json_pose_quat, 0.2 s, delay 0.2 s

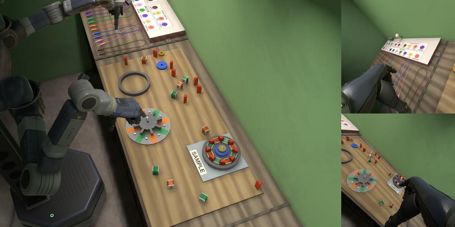R 358 -452 1153, 0 0 -100, 100 0 0, 72, tips 15 -12 123, 15 105 124, 6 44 75, -10 41 66, -21 39 60. L 618 249 1015, 0 0 -100, -61 -79 0, 72, tips 15 12 123, 15 -106 124, 6 -44 74, -10 -40 66, -21 -39 59. Base. Camera 162 -1076 2011, 31 54 -79, 87 -49 0
{"right": {"position": [0.358, -0.452, 1.153], "rotation": [0.001, -0.707, -0.707, 0.001], "gripper": 0.072, "thumb": [0.015, -0.012, 0.123], "index": [0.015, 0.105, 0.124], "middle": [0.006, 0.044, 0.075], "ring": [-0.010, 0.041, 0.066], "little": [-0.021, 0.039, 0.060]}, "left": {"position": [0.618, 0.249, 1.015], "rotation": [0.000, 0.946, -0.324, -0.001], "gripper": 0.072, "thumb": [0.015, 0.012, 0.123], "index": [0.015, -0.106, 0.124], "middle": [0.006, -0.044, 0.074], "ring": [-0.010, -0.040, 0.066], "little": [-0.021, -0.039, 0.059]}, "base": [0.000, 0.000, 0.000]}

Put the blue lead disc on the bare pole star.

{"right": {"position": [0.357, -0.453, 1.153], "rotation": [0.001, -0.707, -0.707, 0.000], "index": [0.016, 0.106, 0.124], "middle": [0.006, 0.043, 0.075], "little": [-0.021, 0.039, 0.059]}, "left": {"position": [0.618, 0.248, 1.016], "rotation": [0.000, 0.946, -0.325, 0.000], "index": [0.016, -0.106, 0.124]}, "base": [0.072, -0.072, -0.114]}
